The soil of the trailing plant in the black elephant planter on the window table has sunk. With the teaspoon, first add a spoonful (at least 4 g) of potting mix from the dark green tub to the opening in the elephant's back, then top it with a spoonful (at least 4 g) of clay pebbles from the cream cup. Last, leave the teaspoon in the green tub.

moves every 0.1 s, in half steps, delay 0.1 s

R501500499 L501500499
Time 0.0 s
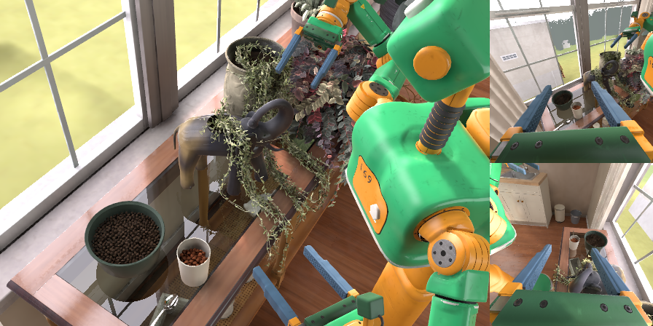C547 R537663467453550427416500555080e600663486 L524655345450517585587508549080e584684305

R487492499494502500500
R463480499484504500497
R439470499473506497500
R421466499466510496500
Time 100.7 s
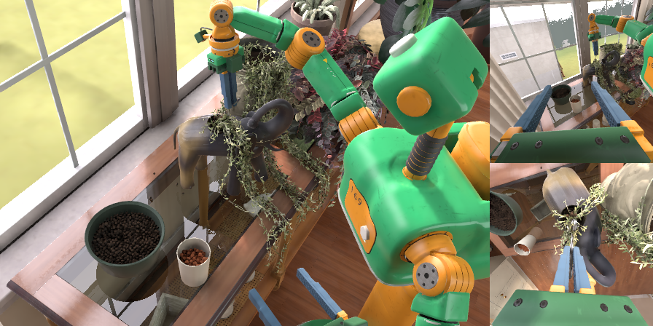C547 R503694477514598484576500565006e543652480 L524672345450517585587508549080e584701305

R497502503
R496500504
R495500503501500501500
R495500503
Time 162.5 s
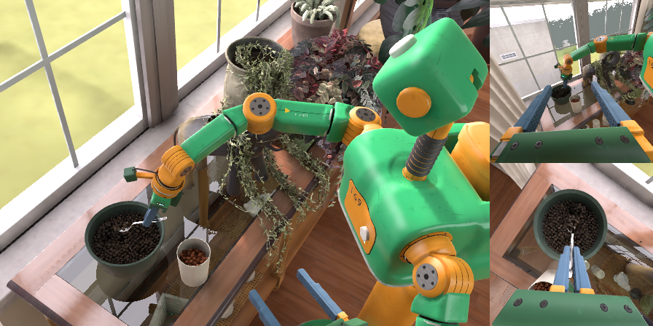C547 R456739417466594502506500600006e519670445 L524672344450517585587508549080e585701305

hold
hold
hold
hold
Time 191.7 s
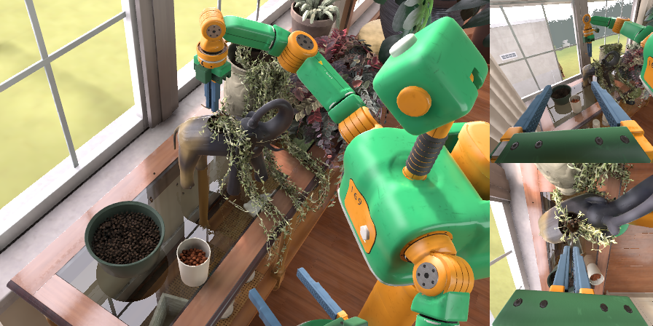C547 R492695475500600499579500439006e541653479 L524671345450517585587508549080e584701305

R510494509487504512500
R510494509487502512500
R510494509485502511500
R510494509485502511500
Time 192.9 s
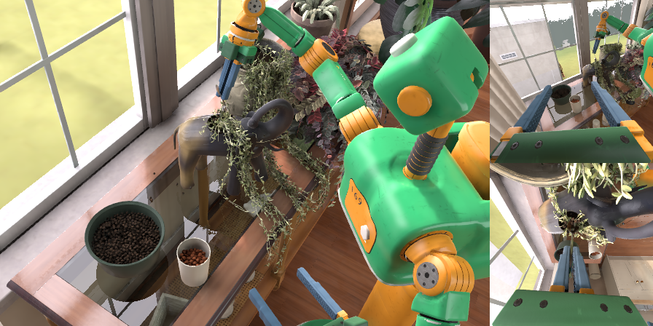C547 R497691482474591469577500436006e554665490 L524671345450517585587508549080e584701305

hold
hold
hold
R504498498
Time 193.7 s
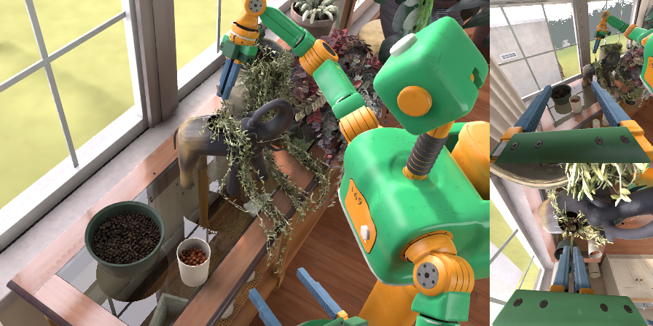C547 R497691482474591469577500436006e554665490 L524672345450517585587508549080e584701305

hold
hold
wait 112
R503488497500496500500
R504478496500490500500
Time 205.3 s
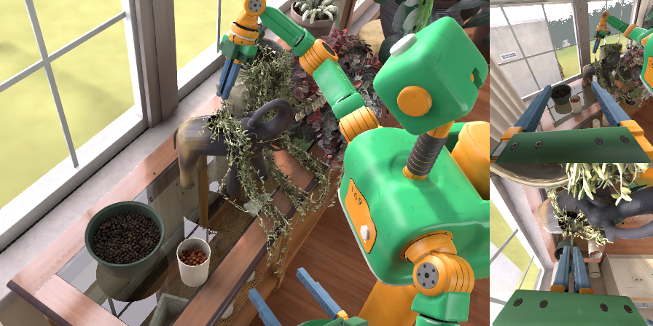C547 R497691482475591468577499437006e554664490 L524671345450517585587508549080e584701305

R504474490501484501500
R503476484501478501500
R501482469504470498500
R499490453510466495500
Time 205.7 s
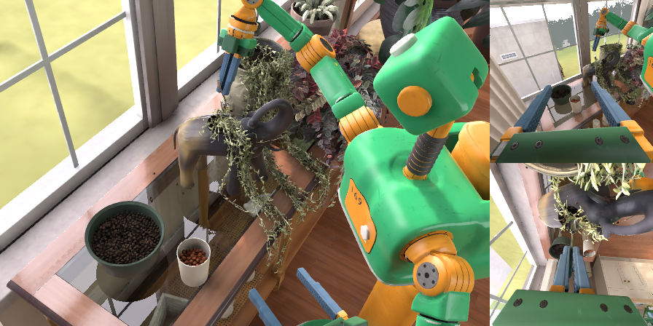C547 R497686477482593467588500453006e550659487 L524671345450517585587508549080e584701305

R497496444512462495500
R498498439512462495500
R499500438511462496500
R501500439513464498500
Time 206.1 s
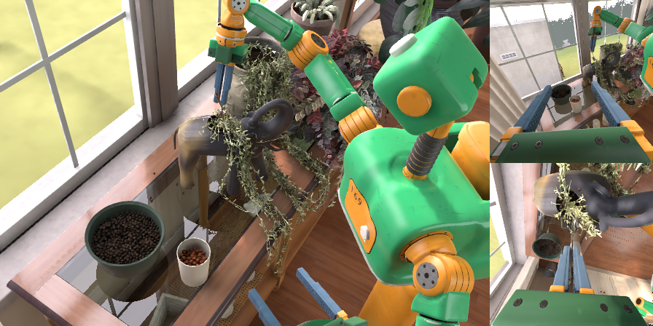C547 R496686466493596472597500475006e545655483 L524672345450517585587508549080e584701305

R502502438513462498500e479478476
R502506438514462499500
R502510435514462499500
R502516432514464502500
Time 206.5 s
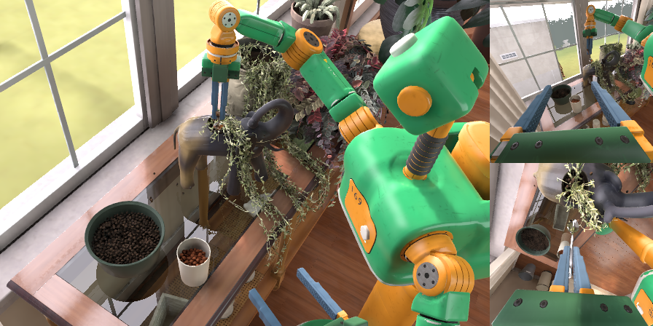C547 R496687453501598482600500502006e540651477 L524672345450517585587508549080e585701305

R502520432514464502500
R504524432516464503500
R504526432514464505500
R505530435516464506500e478488465
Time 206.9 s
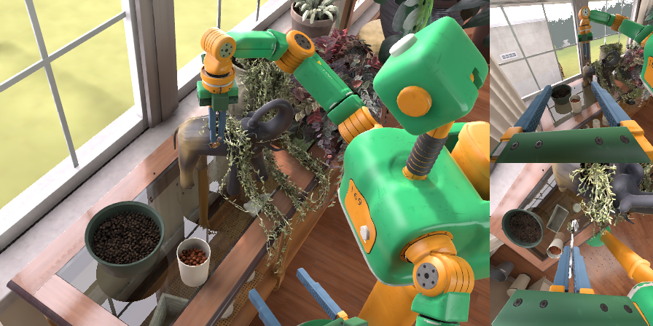C547 R496692439502600495596500527006e535649471 L524672345450517585587508549080e585701305

R505532435515464508500e479488460
R505532435515464508500
R505534437513464509500
R506534439512464511500
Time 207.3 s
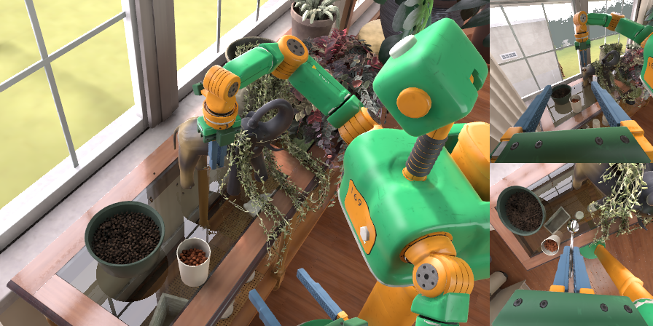C547 R497699426497600507586499551006e530647462 L524672344450517585587508549080e584701305

R505536440512464511500
R505538443513464512500
R505538446512464513500
R505540449511464515500
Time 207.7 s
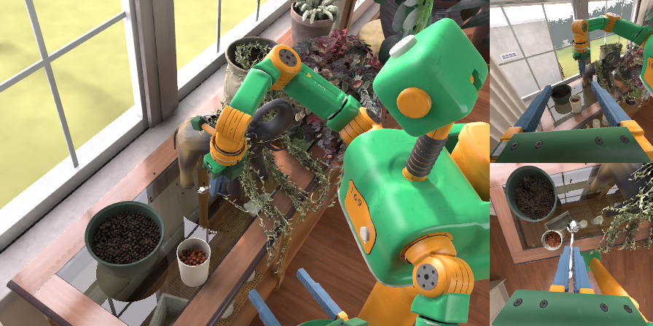C547 R498708412484597516567499574006e526647452 L524672344450517585587508549080e584701305

R506542451509464514500e489502458
R504542453508464515500
R503544454508464515500
R502546456507464517500
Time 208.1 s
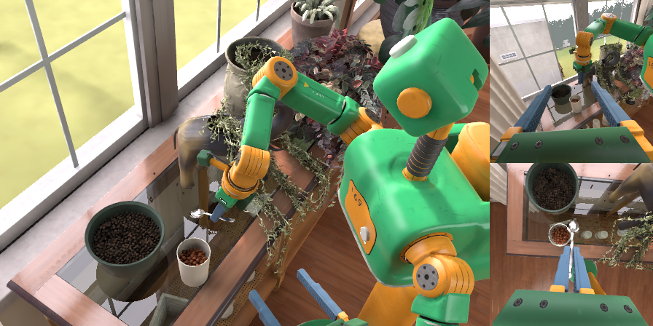C547 R498716403471594517550499587006e524648443 L524672344450517585587508549080e584701305

R502542462505468515500
R502534470502474513500
R503520484502484507500
hold
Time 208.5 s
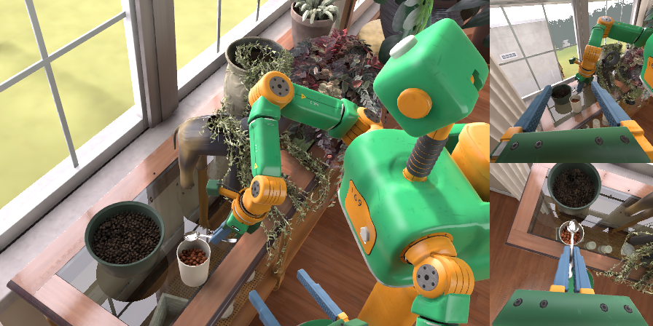C547 R498723397460591515533499594006e522651437 L524672344450517585587508549080e584701305

hold
R500500503497500500500
hold
hold
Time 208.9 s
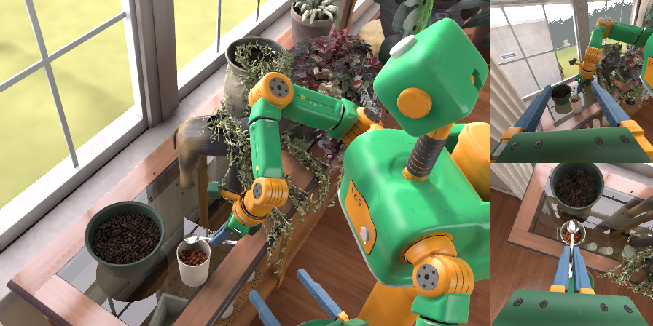C547 R498723397460591513532500595006e522651437 L524672344450517585587508549080e584701305

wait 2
R502500504
R500500506
R500500506
hold
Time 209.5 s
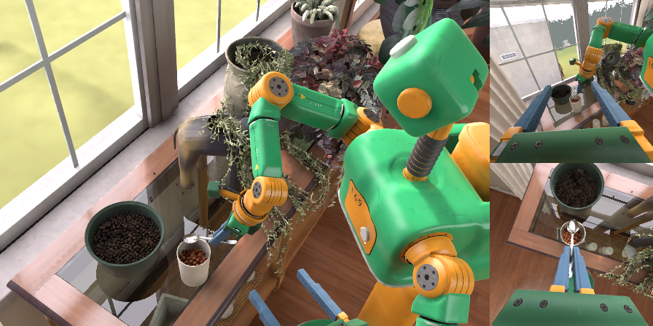C547 R498723397460591513533500595006e522651438 L524672344450517585587508549080e584701305

hold
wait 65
R504500501498500490500
R507502501493500481500
R509504502488500471500
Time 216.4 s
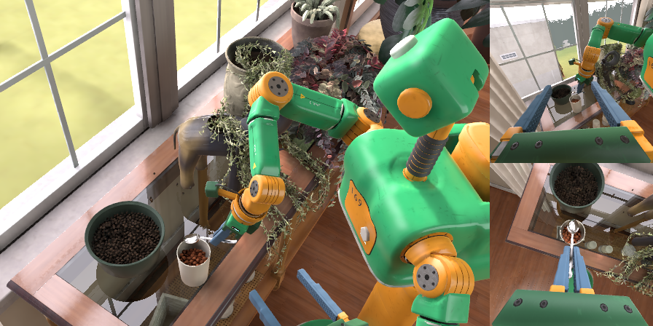C547 R499724397467594512533500595006e522652439 L524672344450517585587508549080e584701305

R507506504487500467500
R509508502486500464500
R507510501488500465500
R506514502488500465500
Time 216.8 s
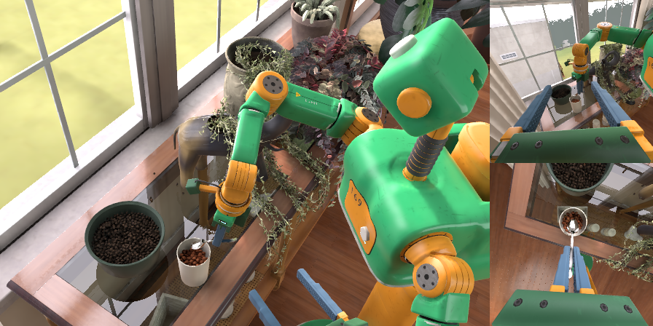C547 R500725397492600503533500595006e521656444 L524672344450517585587508549080e584701305

R506520502487500467500
R503524503491500476500
R500526503495500488500
R499528504498500496500
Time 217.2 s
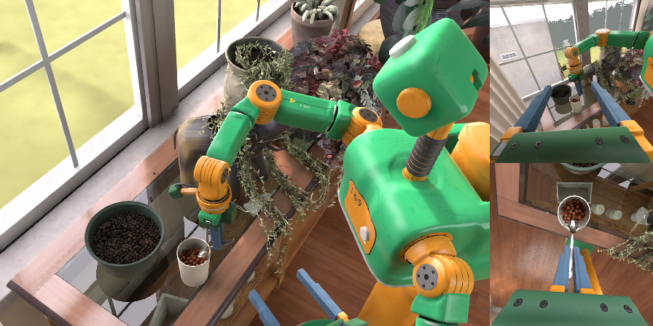C547 R500730397511599497533500595006e519663444 L524672344450517585587508549080e584701305

R499528504
R496526504
R493522505500500503500e498506493
R493522505500500506500
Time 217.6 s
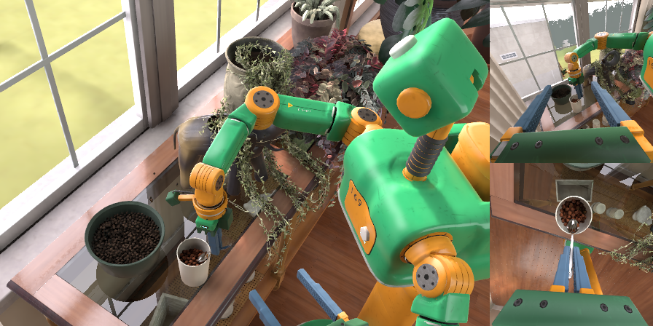C547 R499736397511599497533500595006e519665443 L524672344450517585587508549080e585701305

R493522505502500510500
R492522506504500514500
R489518506505500515500
R489514506505500518500
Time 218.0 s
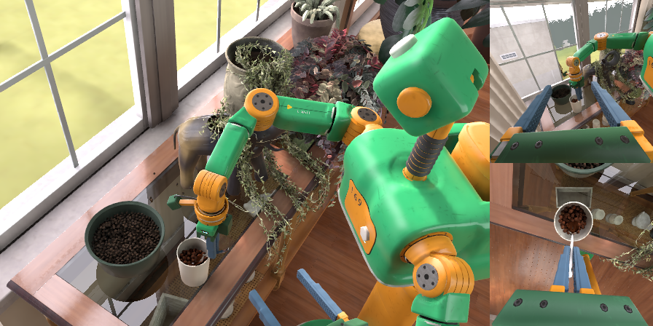C547 R497741398501600500532500595006e519666443 L524672344450517585587508549080e585701305

R490514505507500522500
R495512503507500522500
R500510503507500519500
R503506503507500517500
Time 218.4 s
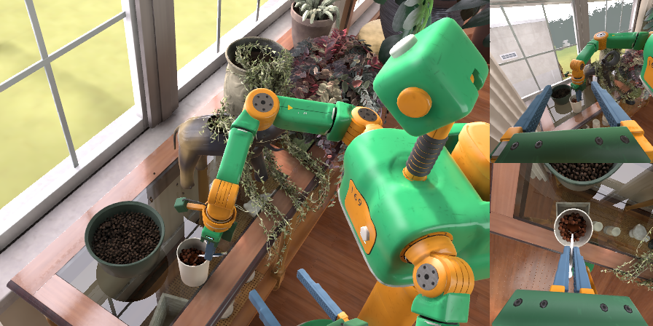C547 R495743399487599504533500595006e519665442 L524672344450517585587508549080e585701305

R506502502507500517500
R507500501505500518500
R508500499505500518500e502488480
R510500498507500519500
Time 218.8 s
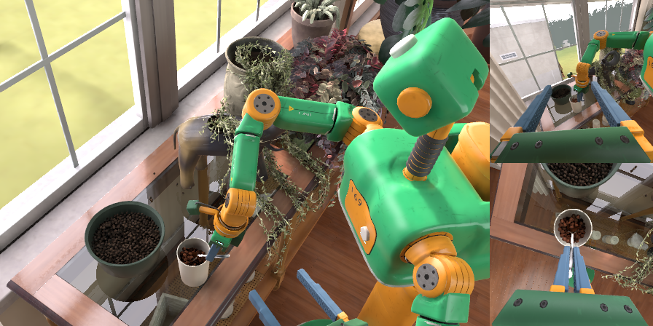C547 R496743398472596509533500595006e519663439 L524672344450517585587508549080e584701305

R510500498507500522500
R511502499509500524500
R511502502510500525500
R510504501510500525500
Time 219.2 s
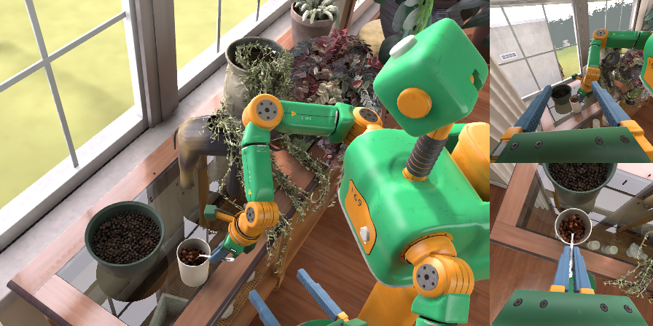C547 R498744398458589514532500595006e519662433 L524672344450517585587508549080e584701305

R508504499510500525500
R508504499509500526500
R507504501509500526500
R507504501509500526500
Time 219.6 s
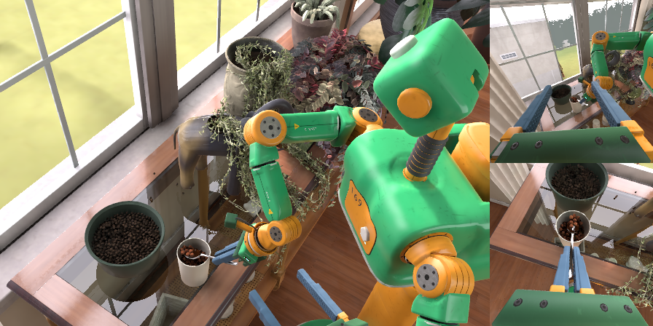C547 R499744397441578520532500595006e521665423 L524672344450517585587508549080e584701305

R504502501510500525500
R504496501509500526500e511536467
R503492503510500528500
R503492503510500528500
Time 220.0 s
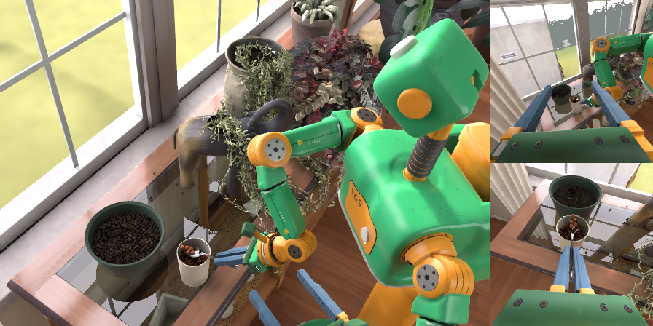C547 R500744397427564525532500595006e524672415 L524672344450517585587508549080e584701305

R500490503510500525500
R500490500507500519500
R501492501504500514500e507520493
R500496503e503512497
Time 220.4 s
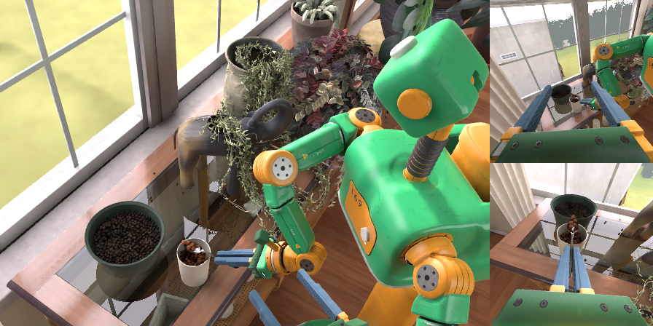C547 R500742397419551528533500595006e527676410 L524672344450517585587508549080e584701305

Re501504499
hold
hold
hold
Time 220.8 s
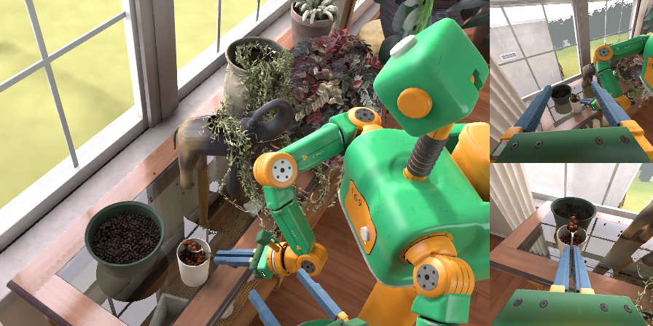C547 R500742397418550528532500595006e527677410 L524672344450517585587508549080e584701305

hold
hold
hold
hold
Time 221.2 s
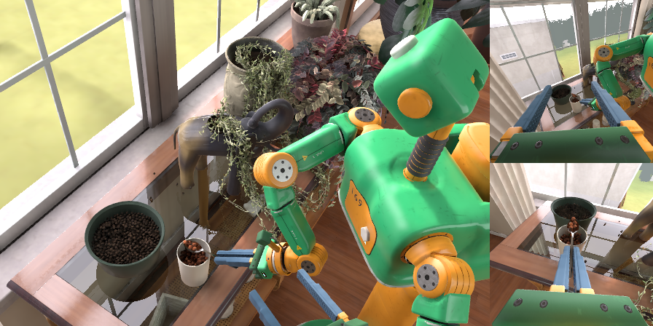C547 R500742397418550528532500595006e527677410 L524672344450517585587508549080e584701305

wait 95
R502496507500502500500
R504490511500504500500
R504482520500510500500
R503474527499514501500
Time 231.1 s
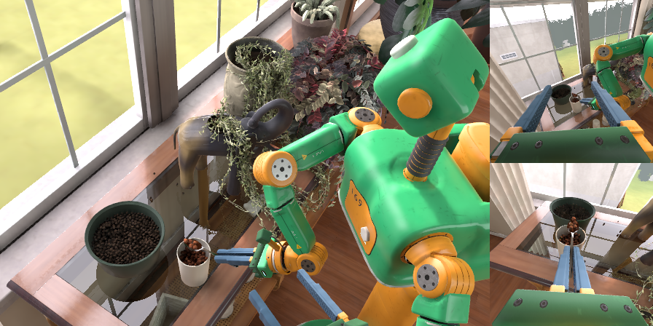C547 R500741398419551529534500594006e526675411 L524672344450517585587508549080e584701305

R505468534501518501500
R504464538501520501500
R504460544500524500500
R503456548500526500500e495456514
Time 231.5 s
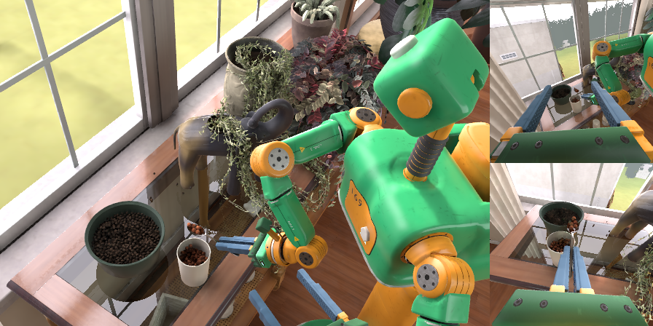C547 R501734405423551539546500589006e524671415 L524672344450517585587508549080e584701305

R503454551500530500500e502446507
R502454552501532501500e505438510
R502458552500532500500e505450512
R500460554500532500500e501458523
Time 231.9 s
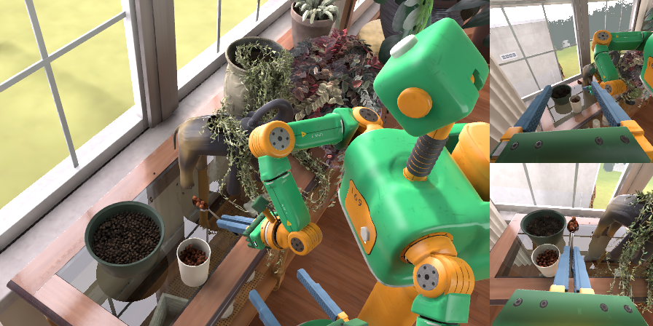C547 R501725415433551554563500578006e524659418 L524672344450517585587508549080e584701305

R499462555500534500500e502464525
R498466554500536500500e503466524
R496468553500538500500e502474525
R495468554500540500500e499482531
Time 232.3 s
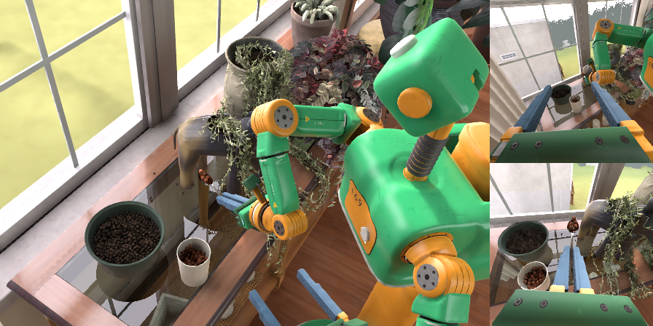C547 R500717426449552568580500560006e524651424 L524671344450517585587508549080e584701305

R493470553499540501500
R492472554497540500500
R492474554497540500500
R492476554499540501500
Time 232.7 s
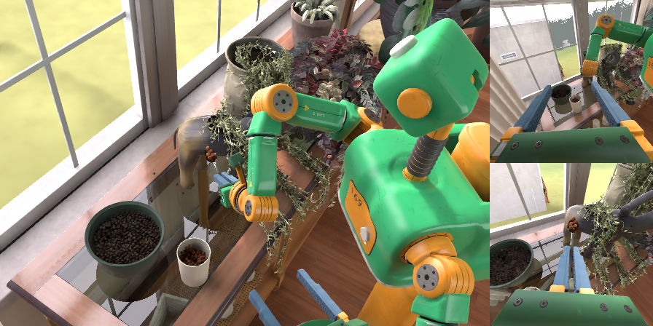C547 R498711436472554579594500534006e523649432 L524672344450517585587508549080e584701305

R489478555499540501500
R489478555497538500500
R489482555497538500500
R489486555496536502500
